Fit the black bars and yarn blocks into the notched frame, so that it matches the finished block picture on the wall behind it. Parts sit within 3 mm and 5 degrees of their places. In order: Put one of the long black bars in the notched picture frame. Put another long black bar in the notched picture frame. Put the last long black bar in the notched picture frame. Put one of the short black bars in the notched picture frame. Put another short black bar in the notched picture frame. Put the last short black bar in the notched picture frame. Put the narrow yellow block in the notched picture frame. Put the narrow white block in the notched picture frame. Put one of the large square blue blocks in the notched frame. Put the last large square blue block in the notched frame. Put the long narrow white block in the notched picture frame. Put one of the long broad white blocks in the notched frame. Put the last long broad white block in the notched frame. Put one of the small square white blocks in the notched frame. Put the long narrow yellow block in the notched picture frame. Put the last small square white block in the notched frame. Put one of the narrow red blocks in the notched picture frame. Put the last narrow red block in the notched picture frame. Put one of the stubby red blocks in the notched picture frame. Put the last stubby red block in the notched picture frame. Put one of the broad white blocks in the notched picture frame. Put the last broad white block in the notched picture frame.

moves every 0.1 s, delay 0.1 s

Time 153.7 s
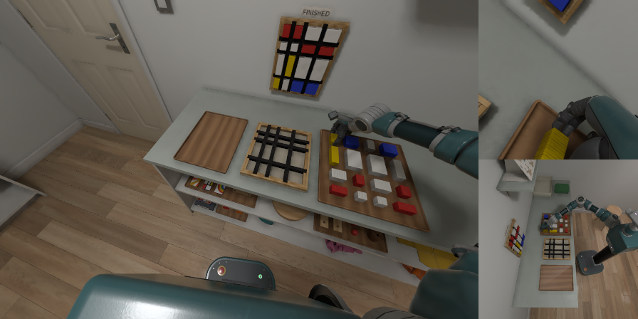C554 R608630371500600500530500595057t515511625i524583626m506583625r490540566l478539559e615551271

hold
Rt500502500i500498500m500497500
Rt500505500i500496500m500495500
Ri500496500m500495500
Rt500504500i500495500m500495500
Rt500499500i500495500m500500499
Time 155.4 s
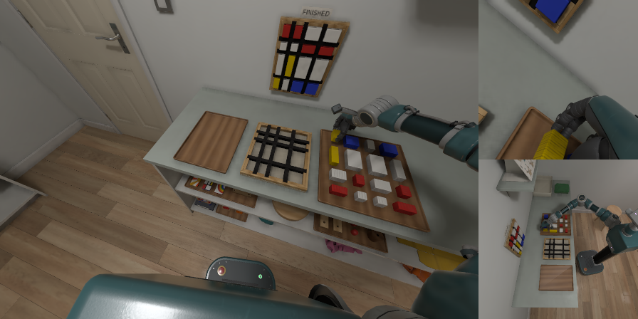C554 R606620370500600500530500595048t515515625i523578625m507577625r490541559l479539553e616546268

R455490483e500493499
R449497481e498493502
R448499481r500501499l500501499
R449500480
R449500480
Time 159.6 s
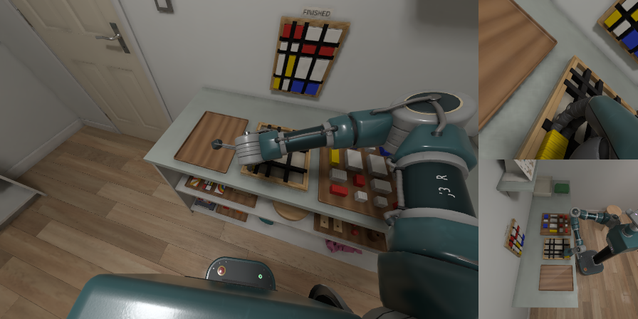C554 R514627337503600498529501596048t516515625i524578625m506577625r489543556l478542551e583549302

R499501498t500514498i500494499m500493498
Rt500505500i500498500m500498500
Rt500499500i500501500m500501500
Rt500499500i500501500m500501500
R499501499500499500500t500498500i500502500m500501500
Rt500498500i500503500m500502500
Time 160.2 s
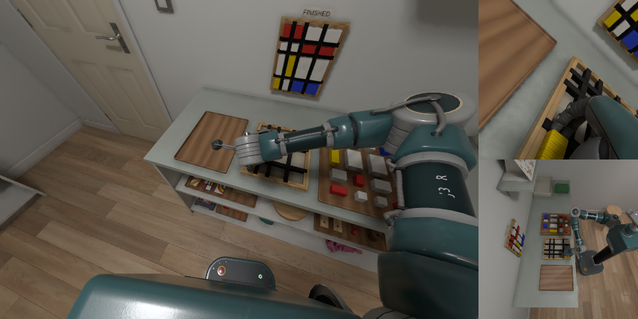C554 R514627337503600498529501596051t515513625i524579625m506579625r489543556l478542551e583549302

R499498499t500497500i500504500m500503500
R499495499i500504500
R499491500i500502500r500499501l500499501
R501488500m500501500r500500503l500500503
R508488501t500501500r500498506l500499504
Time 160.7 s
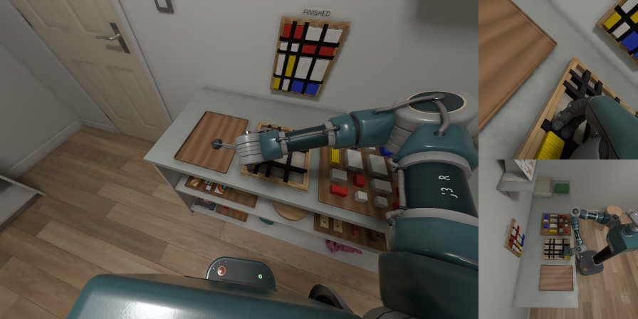C554 R514625336503600498528501596058t515510625i524583625m506582625r489543556l478542551e584548302

R518490503m500501500r500499503l501498506e515489490
R531494505r501497504
R541498507r501498504l501500502
R549500508500501500500l501500502
R553500509r500500502e538498466
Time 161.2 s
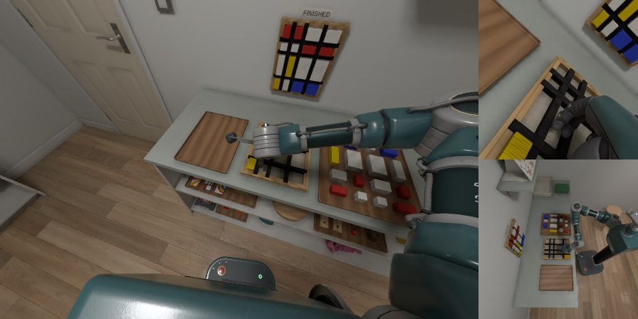C554 R527622339503600498528501596058t515510625i524583625m506583625r490539563l478540558e595545294

R555499510e535497464
R555498510501500500500r500501501e532499463
R555499510e529501463
R555500509e525502464
R555500510500501501500e521503467
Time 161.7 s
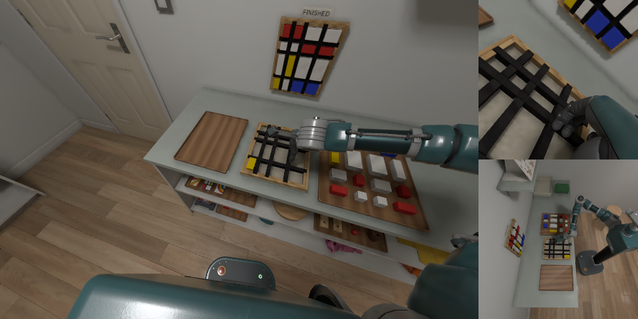C554 R559621345503600499529501596058t515510625i524583625m506583625r491540566l479540559e614544271

R555499510e517503470
R555499509e513502474
R555499509e511503476
R555499510501500500500e509502479
R555500510e507503483
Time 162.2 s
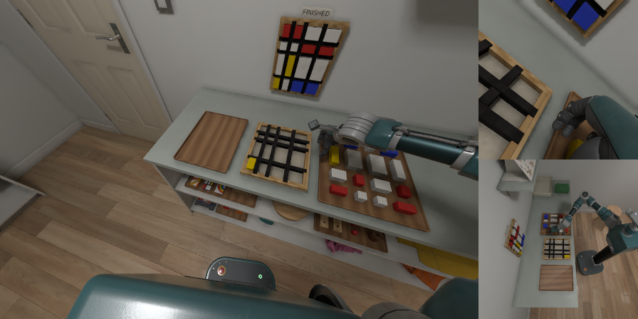C554 R589621350501600498529501596058t515510625i524583625m506583625r491540566l479540559e621545257

R554499509e505502487
R554499509501501500500e503502492
R555498510e501502498
R554499509
R550499509500500500500
